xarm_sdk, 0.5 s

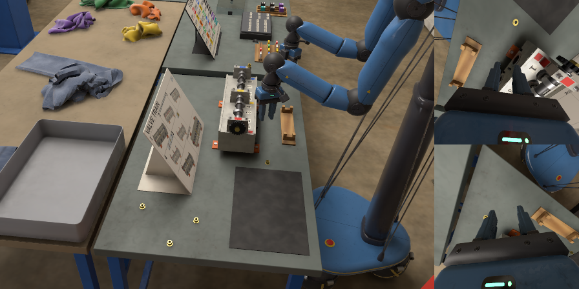R 450 -215 128, 0 0 -100, -82 58 0, 44. L 461 222 159, 1 0 -100, 82 57 1, 28. Base. Camera 291 1520 1057, 21 -75 -63, -96 -29 4
right.set_servo_cartesian([449.9, -214.5, 127.8, 179.8, 0.1, -125.2])
right.set_gripper_position(402)
left.set_servo_cartesian([461.0, 222.2, 158.8, 179.6, 0.5, 125.0])
left.set_gripper_position(257)
base.move(0.0, 0.0, 0.0)

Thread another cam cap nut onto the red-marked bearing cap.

right.set_servo_cartesian([449.7, -214.4, 127.9, 179.8, 0.1, -125.2])
left.set_servo_cartesian([427.5, 293.5, 97.9, 179.9, 0.1, 157.4])
